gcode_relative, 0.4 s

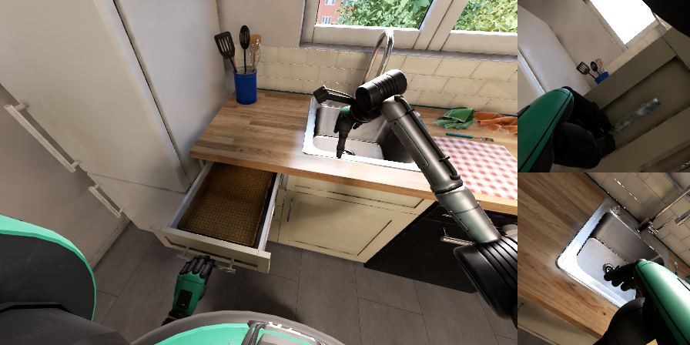R 590 -92 323, 0 0 -100, 100 0 0, 96, tips 15 -12 123, 21 106 124, 4 106 125, -13 107 122, -28 104 102. L 246 222 33, 81 0 -58, -58 1 -81, 3, tips 16 -42 124, 21 -59 126, 4 -61 125, -12 -62 121, -27 -57 109. Base. Head 14 46. Camera 87 20 679, 66 17 -73, 25 -97 0

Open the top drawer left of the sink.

T2 G91 G1 X-9.8 Y0.0 Z1.0 A0.0 B0.0 C0.0 S0.0
